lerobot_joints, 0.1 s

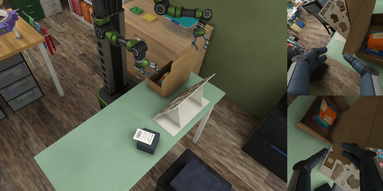R joints 0 3 100 6 -107 -46, 532 -138 238, 39 54 -75, 57 50 66, 32, tips 0 -25 146, 12 24 147, -12 24 147. L joints 25 15 82 39 -111 -14, 606 287 268, 65 -48 -59, -76 -43 -49, 39, tips 0 29 145, 12 -27 147, -12 -27 147. Torso joints 841. Base. Camera 1198 -904 1204, -45 46 -77, 69 72 2
{"right_j1.pos": 0.5, "right_j2.pos": 3.4, "right_j3.pos": 99.6, "right_j4.pos": 5.6, "right_j5.pos": -106.6, "right_j6.pos": -46.0, "right_grip.pos": 25, "right_thumb_x.pos": 0.0, "right_thumb_y.pos": -25.1, "right_thumb_z.pos": 145.6, "right_index_x.pos": 11.5, "right_index_y.pos": 23.7, "right_index_z.pos": 146.8, "right_middle_x.pos": -11.5, "right_middle_y.pos": 23.7, "right_middle_z.pos": 146.7, "left_j1.pos": 25.2, "left_j2.pos": 15.1, "left_j3.pos": 82.0, "left_j4.pos": 38.8, "left_j5.pos": -111.1, "left_j6.pos": -14.2, "left_grip.pos": 31, "left_thumb_x.pos": 0.0, "left_thumb_y.pos": 28.6, "left_thumb_z.pos": 145.5, "left_index_x.pos": 11.5, "left_index_y.pos": -27.1, "left_index_z.pos": 147.1, "left_middle_x.pos": -11.5, "left_middle_y.pos": -27.2, "left_middle_z.pos": 147.0, "t1.pos": 841.2, "forward.pos": 0.0, "left.pos": 0.0, "turn_left.pos": 0.0}

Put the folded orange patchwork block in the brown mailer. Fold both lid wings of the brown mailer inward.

{"right_j1.pos": 5.1, "right_j2.pos": 4.4, "right_j3.pos": 98.7, "right_j4.pos": 11.8, "right_j5.pos": -108.4, "right_j6.pos": -41.4, "right_grip.pos": 26, "right_thumb_x.pos": 0.0, "right_thumb_y.pos": -25.5, "right_thumb_z.pos": 145.6, "right_index_x.pos": 11.5, "right_index_y.pos": 24.1, "right_index_z.pos": 146.8, "right_middle_x.pos": -11.5, "right_middle_y.pos": 24.5, "right_middle_z.pos": 146.7, "left_j1.pos": 25.2, "left_j2.pos": 15.0, "left_j3.pos": 82.1, "left_j4.pos": 38.8, "left_j5.pos": -111.1, "left_j6.pos": -14.2, "left_grip.pos": 31, "left_thumb_x.pos": 0.0, "left_thumb_y.pos": 28.5, "left_thumb_z.pos": 145.5, "left_index_x.pos": 11.5, "left_index_y.pos": -26.9, "left_index_z.pos": 147.0, "left_middle_x.pos": -11.5, "left_middle_y.pos": -27.1, "left_middle_z.pos": 147.0, "t1.pos": 841.2, "forward.pos": 0.0, "left.pos": -0.2, "turn_left.pos": 0.0}
